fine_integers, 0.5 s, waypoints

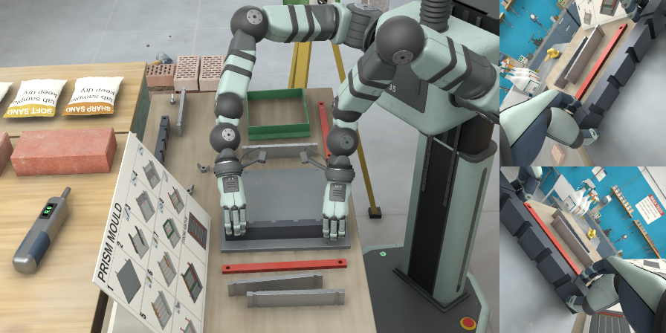R 595 -19 47, 11 19 -98, 47 86 22, 28, tips 12 17 104, 16 58 105, 5 57 105, -11 56 102. L 428 96 32, -3 -5 -100, -70 -71 6, 28, tips 13 -18 104, 17 -59 105, 3 -58 105, -11 -55 101. Base. Camera 1141 886 1065, -42 -66 -63, -82 57 -5
59524,-1916,4728,7576,29648,3293,2813,1201,1710,10449,1624,5828,10504,479,5739,10533,-1126,5626,10246,42835,9598,3193,28470,-11690,-171,2805,1281,-1765,10438,1747,-5884,10539,330,-5777,10520,-1099,-5493,10145,0,0,0

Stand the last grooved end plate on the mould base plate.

59532,-1969,5900,7583,29653,3278,3312,1215,1560,10451,1714,6220,10504,389,6242,10536,-1050,6351,10246,42922,9636,4321,28480,-11686,-169,3424,1281,-1557,10433,1737,-6263,10491,328,-6238,10517,-1101,-6305,10176,4,-4,-3
